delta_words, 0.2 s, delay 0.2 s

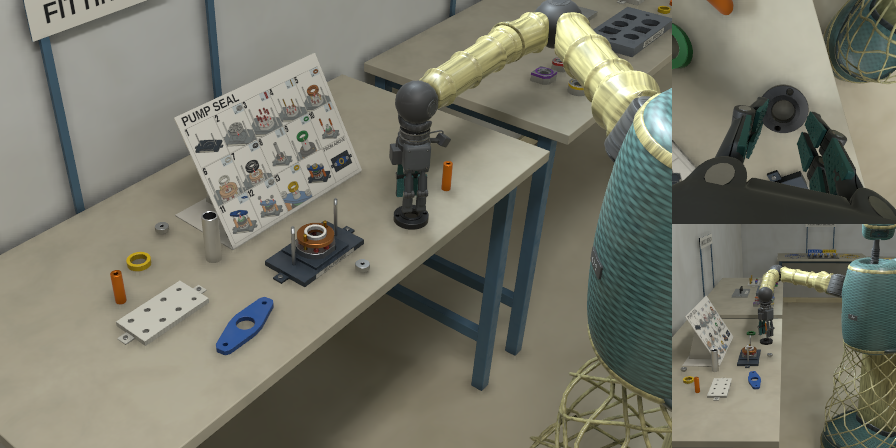R 163 1048 1561, 0 100 0, 16 0 -99, 51. Base. Camera 1112, 0 58 81, 100 0 0

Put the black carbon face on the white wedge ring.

R right 3 down 22 away 3 cw 1 B500500500
